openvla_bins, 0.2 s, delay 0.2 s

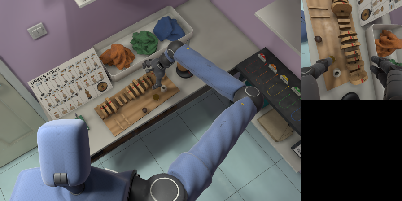R -1 -141 1752, -33 27 90, -34 -93 15, 111, tips 0 -68 177, 15 66 178, -15 66 178. Base. Camera 1668, -5 -45 -89

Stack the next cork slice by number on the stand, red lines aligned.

104 137 136 123 144 97 186 128 128 128 128 128 128 128 128 128 128 128 128
